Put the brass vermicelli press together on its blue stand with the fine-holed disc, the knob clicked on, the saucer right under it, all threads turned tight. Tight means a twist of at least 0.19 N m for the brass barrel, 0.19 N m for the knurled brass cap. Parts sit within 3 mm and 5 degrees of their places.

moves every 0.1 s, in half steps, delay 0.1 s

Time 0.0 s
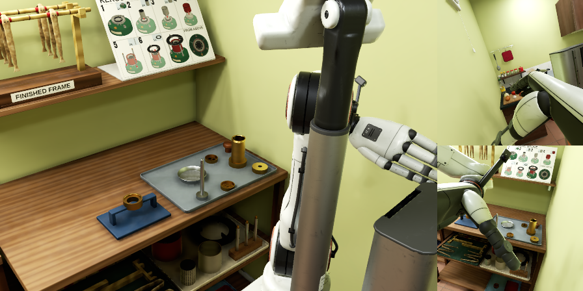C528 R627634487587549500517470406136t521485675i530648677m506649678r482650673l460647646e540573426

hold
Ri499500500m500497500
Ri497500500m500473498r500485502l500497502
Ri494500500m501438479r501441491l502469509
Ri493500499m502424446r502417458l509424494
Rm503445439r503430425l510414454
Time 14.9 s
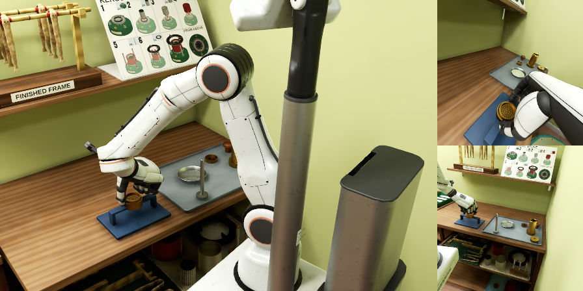C528 R435707553476595520559498581037t521526676i521608678m509561601r486557587l469557580e503578480

Rm500500503l500500503
Ri500499500r500500503
Rr500500503
Rr500501502l501499501
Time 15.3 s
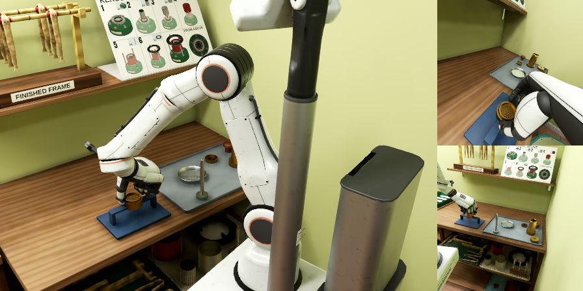C528 R435707553476595520559498581037t522526676i521608678m509562605r486556592l469556584e503578480

R504488502r500501502
R508474506
R514462513
R517458516
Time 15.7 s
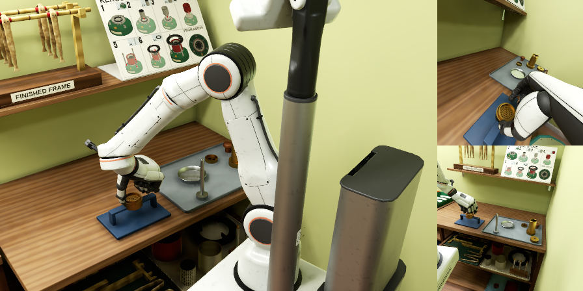C528 R436704554476595520559498581037t522526676i521607678m509561605r486557594l470555584e507577479

R515460515
R511468509
R505482504
hold
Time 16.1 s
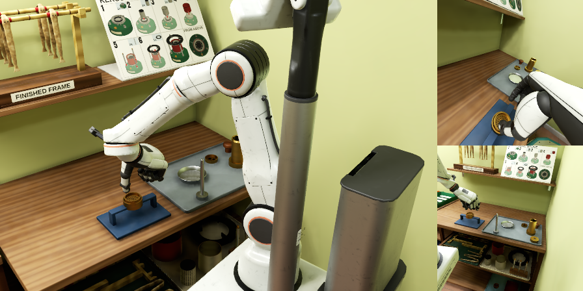C528 R438696557476595520559498581037t522526676i521607678m509561605r486557594l470555584e511575477

hold
hold
R503498499
Rt500495501i501506501m500500506
Rt499483502i503516502m498507532
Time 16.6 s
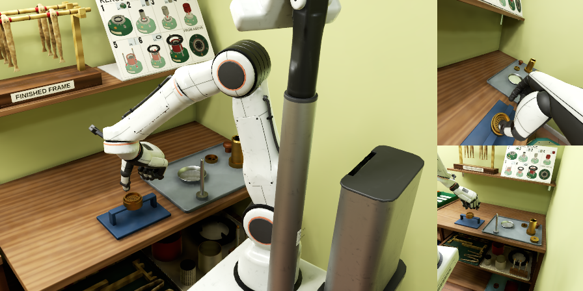C528 R438696557476595520559498581039t522525677i521609678m509561607r486557594l470555584e511575477

Rt500469501i508532501m497540562
Rt500466498i510533498m499575562
Rt500476497i508521497m502570536
Ri505509498m502549509
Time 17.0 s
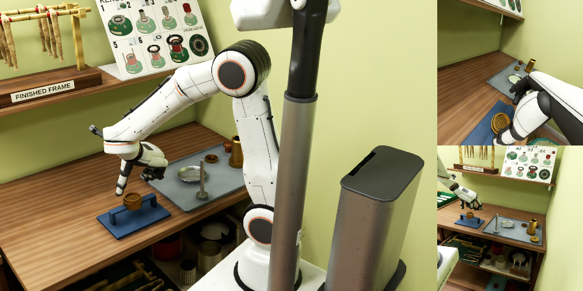C528 R438696557476595520559498581128t521488676i532646678m507628678r486557594l470555584e511575477

Rm502521500
hold
hold
hold
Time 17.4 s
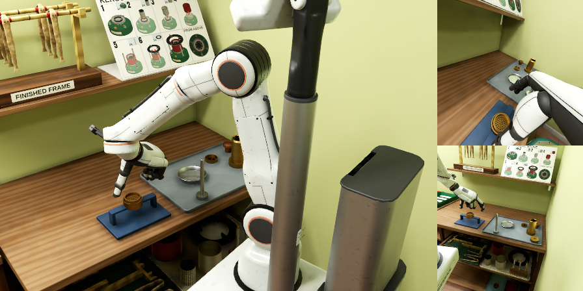C528 R438696557476595520559498581136t521485675i534647678m509649678r486557594l470555584e511575477

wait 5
R519494517499500497500t500506501i500499500m500498500
R536486537t500511501i500493500m500493500
R553478558500498496500t500515501i500490500m500488500
R568472571503496493500t500513500i500492499m500488500
R573468573508498492500t500512500i500491499m500488500
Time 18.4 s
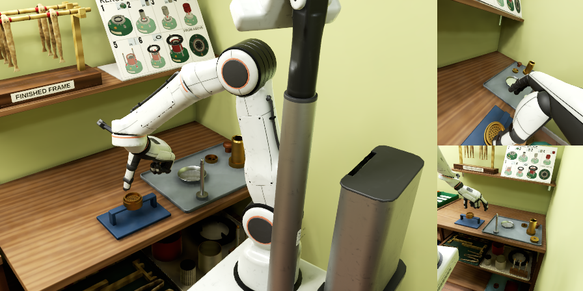C528 R447693566478596519558497581118t521498677i533636678m509639678r486557594l470555584e517574478

R573464573512500492500t500513500i500489500m500488500
R570462574513498490500t500514500i500488500m500488500
R572460575513498490500t500513500i500488500m500488500
R572460575512500492500t500510500i500488500m500488500
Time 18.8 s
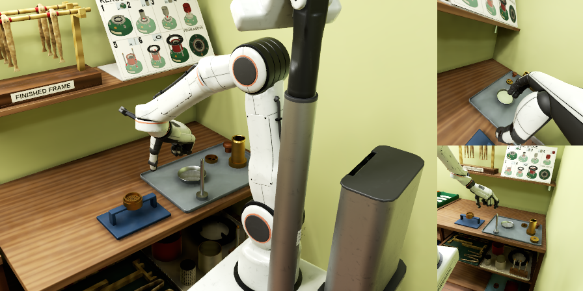C528 R462686582483595525555488582087t521515677i533623678m509624678r486557594l470555584e522573477

R572462575510500491500t500507500i500488500m500488500
R574470576508498492500t500501500i500495500m500495500
R574476576508498492500t500501500i500496500m500495500
R577484579508498492500i500499500m500499500
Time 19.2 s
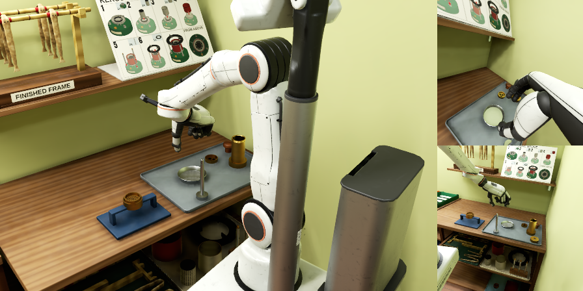C528 R478679599488595529553482583068t521522677i533611678m509612678r486557594l470555584e525573478

R577494579506498492500t500505499i500496499m500496499r500500497l500501498
R576506576503498493500t501500500i500499500m500499500r500500499l501500500
R576514576499498493500t500505500i500497500m500497500r500500499l500500499
R570518574491498492500t500499500i500501500m500500501r500500502l500500501
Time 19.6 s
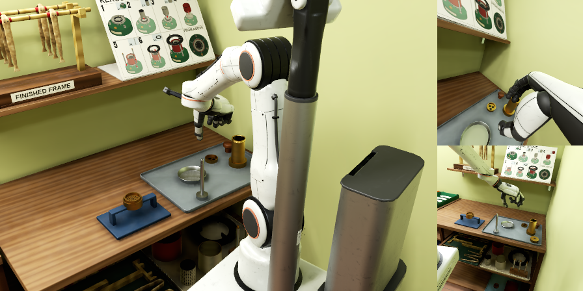C528 R495679616492595530550478584063t522524676i533609678m509609678r486557592l470555584e524575486

R566520570482498490500l500500501
R560522563478498490500t500498500m500501500r500500501
R553524558477496492500
R553528558477496492500
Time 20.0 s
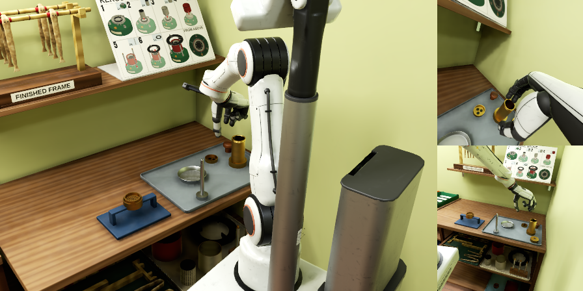C528 R511684631497599512546491588064t521524676i533609678m509609678r486557594l470555585e524579501

R552530557479498493500
R543528547487500494500
R532520531495498496500
R518508514
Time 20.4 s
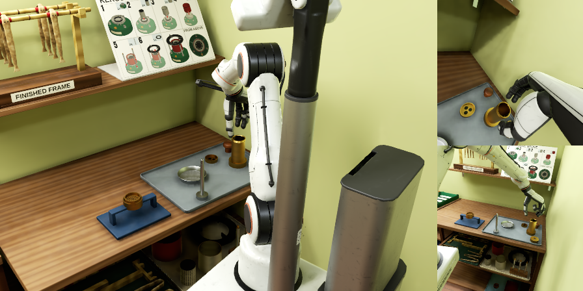C528 R519690640501600500545500589064t521524676i533609678m509609678r486557594l470555585e525586515

hold
hold
R499498497
hold
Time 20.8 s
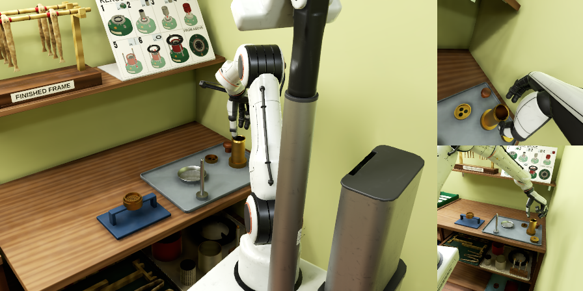C528 R521691641501600500544499590064t521524676i533609678m509609678r486557594l470555585e525587515

hold
hold
R498496495
hold
hold
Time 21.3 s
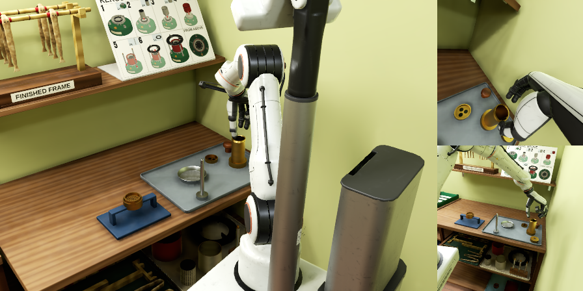C528 R521691641501600501544499590064t521524676i533609678m509609678r486557594l470555585e525586515

hold
R500516500
R500536500
R501546498
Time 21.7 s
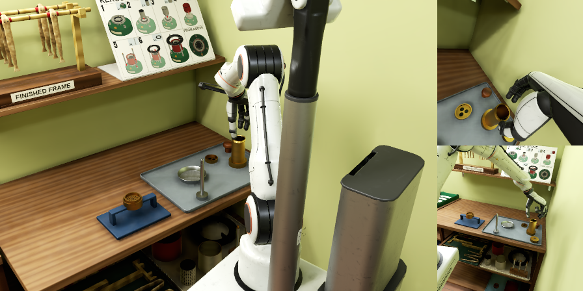C528 R521695641501600500544499590064t521524676i533609678m509609678r486557594l470555585e525588516

R501544498500500500500
R501536498
R501528498t500503500i500498500m500497500
R502520496t500505500i500493500m500495500
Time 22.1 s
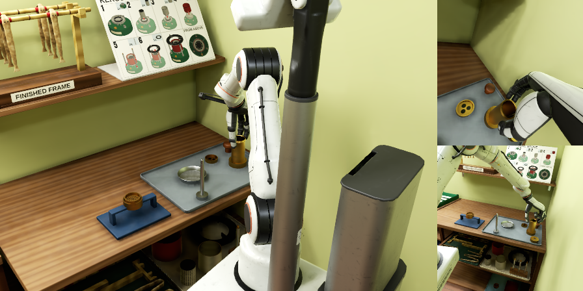C528 R521703641501600500544500590063t521525676i533609678m509609678r486557594l470555585e524590520

R501514498i500491500m500495500
Rt500504500i500496500m500495500
Rt500503500i500497500m500495500
Rt500503500i500501500
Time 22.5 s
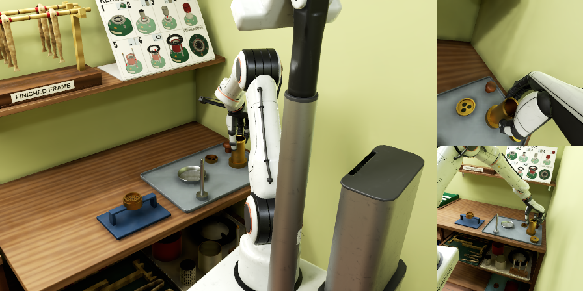C528 R521705641501600500544499590051t522530676i533602678m509602678r486557594l470555585e524591520

Rt500503500m500495500
Rt500504500m500499500
Rt499500500
Rt500507499i500497500m500496499r500500498l501500498
Rt501514497i500493499m500492497r500500496l501501496
Rt501519496i499491499m500490497r500500496
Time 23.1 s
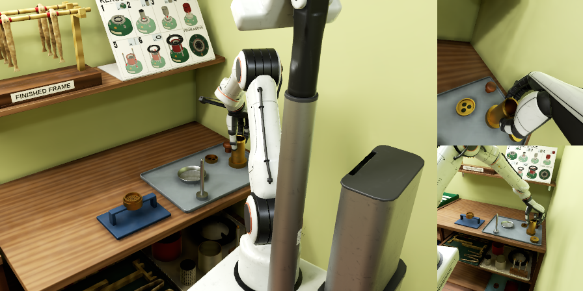C528 R521705641501600500544499590047t522532676i533601678m509600678r486557593l470555584e524590520

Rr500500496l501501496
Rt501519496i499492499m499489497r500500496l501501497
Rr500500496l501501497
Rr500501496l500501497
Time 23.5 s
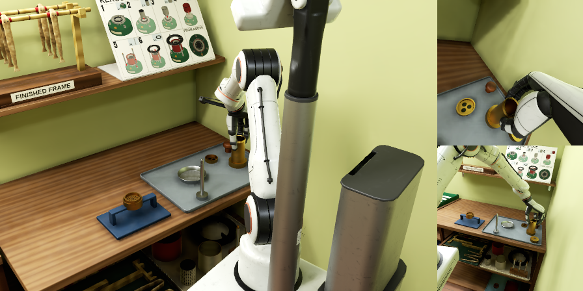C528 R521705641501600500544499590045t522533676i533600678m509599678r486557587l470557579e524590520

Rr500501496l500501497
R499490497
R499476497r499501496l500501497
R490462489500498500500
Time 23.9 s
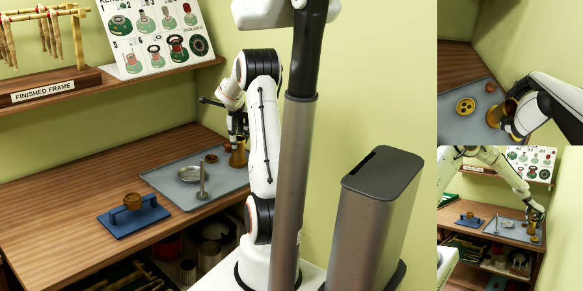C528 R521705641501600500544500590045t522534676i533600678m508599678r486558583l470558575e524590520

R474452476500494500500
R460460466500490500500i499491498r500502498l500501499
R457466464500490500500
R469476471500492500500
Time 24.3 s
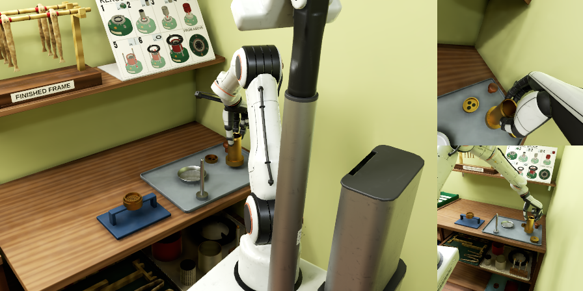C528 R514698636501600500540499592044t522534676i534600678m508598678r486559580l469560573e523585513

R487486486
hold
hold
R501494498
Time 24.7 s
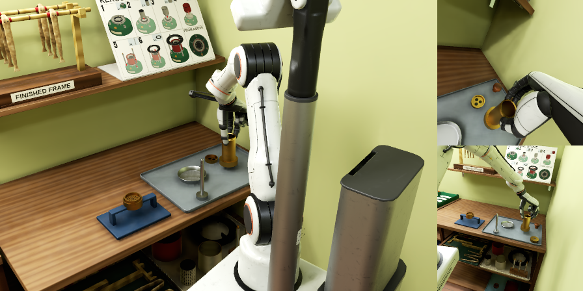C528 R512696634502600500537499593044t522534676i534600678m508598678r486560580l469560573e523585511

R490490489499498502500
R474482474499492502500
R454472456502486501500
R436464442502484501500
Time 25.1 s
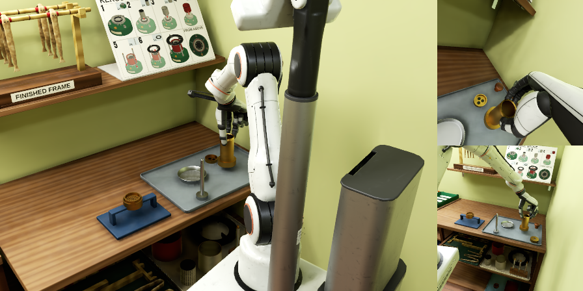C528 R508694630501600500534500594044t522534676i534600678m508598678r486560580l469560573e522582507

R425460431500482500500
R422458427499480502500
R423458425499478502500
R425460426497478501500
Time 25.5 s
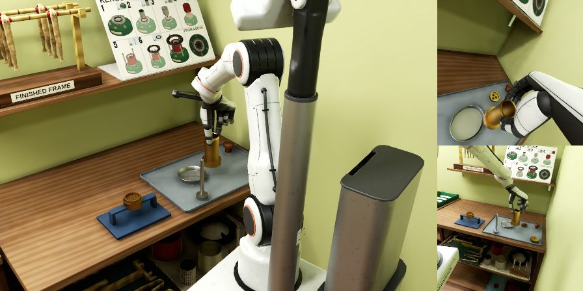C528 R492687616501600502520498598044t522534676i534600678m508598678r486560580l469560573e522577493

R424460424497478501500
R427462423499478502500
R426464418498478504500
R429470417498476504500
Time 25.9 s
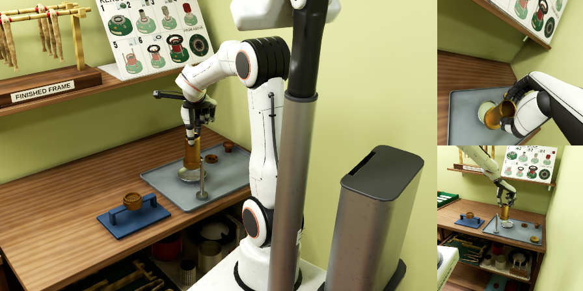C528 R475680600500600502504498600044t522534676i534600678m508598678r486560580l469560573e524574481

R430476415497474501500
R429480417497474501500
R428486414497472503500
R429490413498472504500
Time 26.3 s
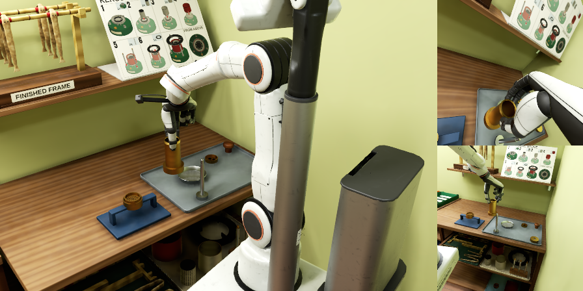C528 R458675580500600502482498598044t522534676i534600678m508598678r486560580l469560573e528572472

R430496415498472504500
R428500414497470503500
R432504421497472503500
R442504432499476502500
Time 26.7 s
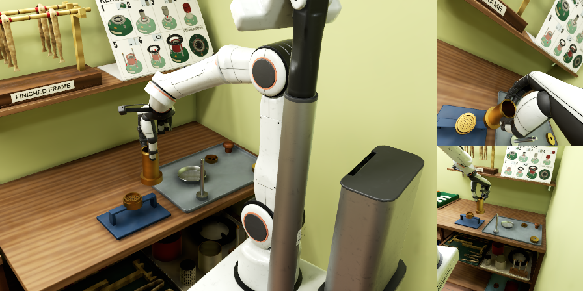C528 R444676565498600502464498593044t522534676i534600678m508598678r486560580l469560573e530572469

R456506446497482501500
R467506460497486503500
R478504475497492503500
hold
